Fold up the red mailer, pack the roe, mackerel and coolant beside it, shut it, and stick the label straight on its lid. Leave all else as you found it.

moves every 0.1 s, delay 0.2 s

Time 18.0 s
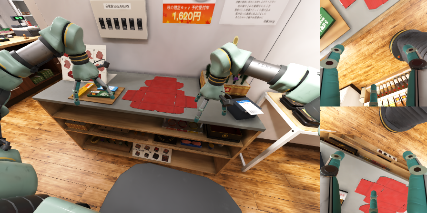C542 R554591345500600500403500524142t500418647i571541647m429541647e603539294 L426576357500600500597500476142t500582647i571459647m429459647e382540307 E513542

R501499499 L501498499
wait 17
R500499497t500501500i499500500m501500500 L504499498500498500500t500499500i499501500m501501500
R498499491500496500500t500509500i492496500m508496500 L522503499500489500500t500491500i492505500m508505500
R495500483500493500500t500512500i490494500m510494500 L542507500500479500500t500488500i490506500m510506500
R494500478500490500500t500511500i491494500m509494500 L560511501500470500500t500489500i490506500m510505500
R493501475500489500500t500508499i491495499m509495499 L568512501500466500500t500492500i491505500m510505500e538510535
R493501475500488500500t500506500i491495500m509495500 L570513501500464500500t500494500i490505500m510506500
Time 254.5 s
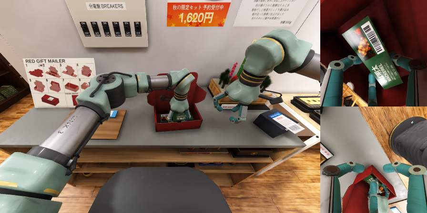C542 R568580327499600505410501457046t500469633i527516633m473516633e624536286 L523615352500600500491500600063t500549646i528479645m472479645e459549323 E500542

Lt500503500i504499501m497499501
Lt500504500i504499501m496498501
Lt500506500i515495501m485495501
Lt500503500i514495500m485495500
Li512496500m487497500
Lt500499500i507498500m493498500
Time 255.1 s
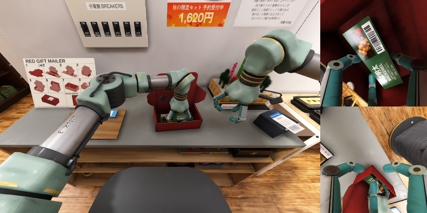C542 R568580327499600505410501457046t500469633i527516633m473516633e624536286 L523615352500600500491500600075t500554646i534477647m467476647e459549323 E500542

hold
Li502500500
hold
hold
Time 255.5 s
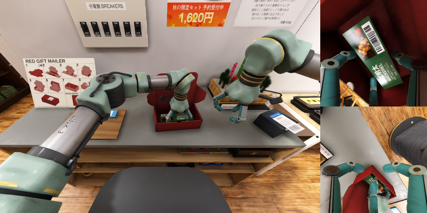C542 R568580327499600505410501457046t500469633i527516633m473516633e624536286 L523615352500600500491500600092t500555646i547473647m454473647e459549323 E500542

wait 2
L499498499m499500500
L499493499
L499486499
L499474499
L498464497
L493456490
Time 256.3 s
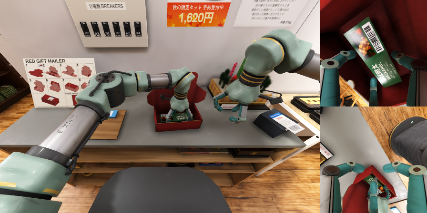C542 R568580327499600505410501457046t500469633i527516633m473516633e624536286 L523612352500600500491500600093t500555646i547473647m453473647e459547322 E500542

L485453480
L468460464
L451471452
L436483452e427494498
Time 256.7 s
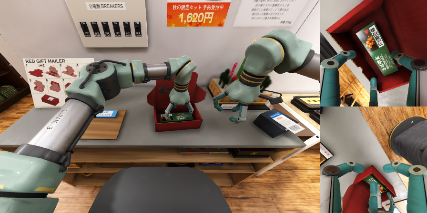C542 R568580327499600505410501457046t500469633i527516633m473516633e624536286 L519599347500600500491500600093t500555646i547473647m453473647e453538322 E500542

L429491460499501500500
L424497471499502500500
L421499477499503500500
L419500482
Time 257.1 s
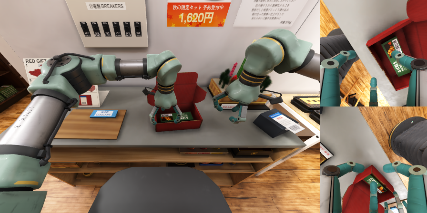C542 R568580327499600505410501457046t500469633i527516633m473516633e625536286 L499594335500600501492499600093t500555646i547473647m453473647e430536321 E500542

L419499484499503500500
L420499490
L421499498500503501500
L419500513
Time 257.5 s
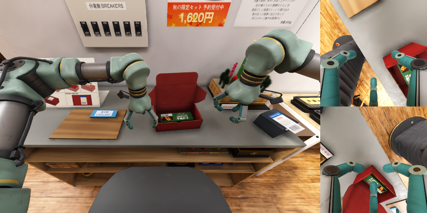C542 R568580327499600505410501457046t500469633i527516633m473516633e625536286 L477595330501600500495500600093t500555646i547473647m453473647e411536316 E500542

L416500528500503501500
L414501544
L414502554500503500500
L418503559
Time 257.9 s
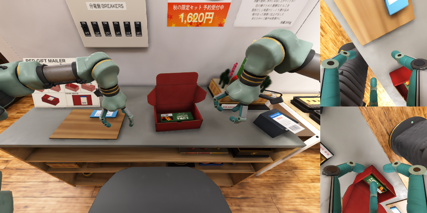C542 R568580327499600505410501457046t500469633i527516633m473516633e625536286 L452595335500600500497500600093t500555646i547473647m453473647e391536305 E500542

L425504559500503500500
L437505553
L450509543501503501500
L468522529
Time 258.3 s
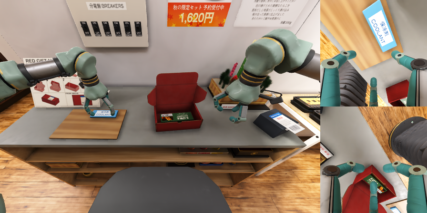C542 R568580327499600505410502457046t500469633i527516633m473516633e625536286 L425596356501600499500501600093t500555646i547473647m453473647e384537298 E500542

L483533516501502501500
L493531506
L498519502
hold
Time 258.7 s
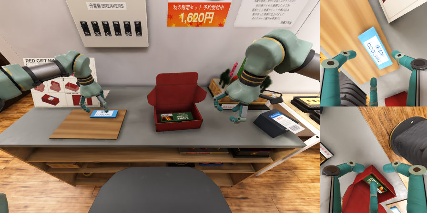C542 R568580327499600505410502457046t500469633i527516633m473516633e625536286 L417605363500600499502501600093t500555646i547473647m453473647e385541300 E500542

hold
hold
hold
hold
L501499499
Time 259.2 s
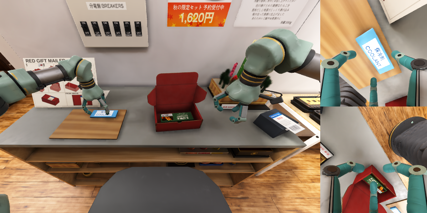C542 R568580327499600505410502457046t500469633i527516633m473516633e625536286 L417607364500600500503500600093t500555646i547473647m453473647e385542300 E500542

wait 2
L501506498
L501514498
L500520498
L500522499
L500522499
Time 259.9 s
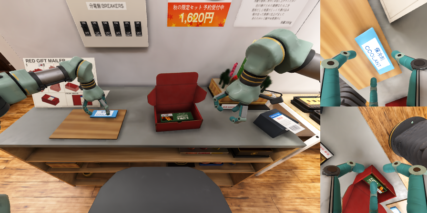C542 R568580327499600505410502457046t500469633i527516633m473516633e625536286 L417609363500600500502500600093t500555646i547473647m453473647e385544301 E500542

L500521499
L500515499
L500508499
hold
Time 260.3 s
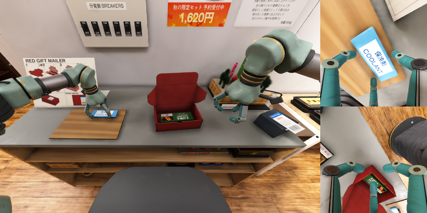C542 R568580327499600505410502457046t500469633i527516633m473516633e625536285 L417616363500600500502500600093t500555646i547473647m453473647e385548301 E500542

L500501499
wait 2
Lt500491500i493504500m507504500
Lt500488498i490506498m510506498
Lt500488497
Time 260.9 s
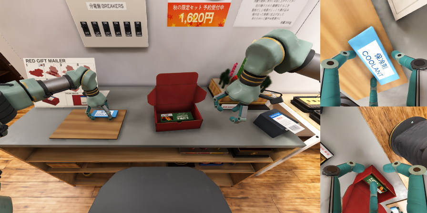C542 R568580327499600505410502457046t500469633i527516633m473516633e625536286 L417618364500600500502500600093t500555646i547473647m453473647e385548302 E500542

Lt500500501i494503498m506504498
Lt500495500i494504500m505504500
Lt500488499i487509499m513509499
Lt500482497i484511498m517511498
